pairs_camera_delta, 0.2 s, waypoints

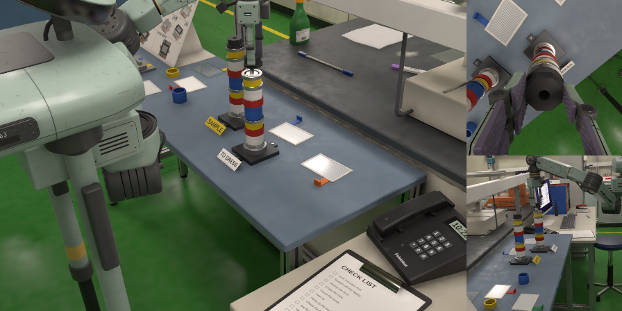R 51 -261 1420, 7 84 54, -19 54 -82, 40. Base. Camera 843, -6 -84 -53

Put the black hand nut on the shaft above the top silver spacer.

position x=-4 y=+12 z=+9 rotation rx=-0.3 ry=+0.6 rz=+0.7 grip=-2 | base forward=+0 left=+0 turn_left=+0.0
